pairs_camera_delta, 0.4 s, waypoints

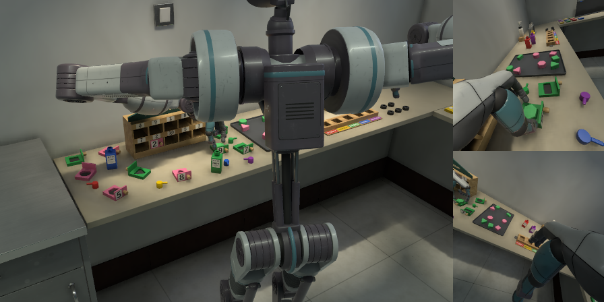R 589 -241 1612, -2 87 49, -40 -45 80, 119, tips 21 -14 152, 30 130 154, 6 130 155. L -34 -39 1807, 23 92 32, -53 39 -75, 29, tips 21 -25 153, 21 -93 155, 9 -54 92. Camera 897, 2 -87 -49

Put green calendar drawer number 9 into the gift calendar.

R: position x=+0 y=+0 z=+0 thumb thumb_x=+0 thumb_y=+0 thumb_z=+0 index index_x=+0 index_y=+0 index_z=+0 middle middle_x=+0 middle_y=+0 middle_z=+0 | L: position x=+8 y=-11 z=-20 rotation rx=+11.0 ry=+6.9 rz=+18.6 grip=+15 thumb thumb_x=+0 thumb_y=+10 thumb_z=+0 index index_x=+0 index_y=-9 index_z=+0 middle middle_x=+0 middle_y=+0 middle_z=+0
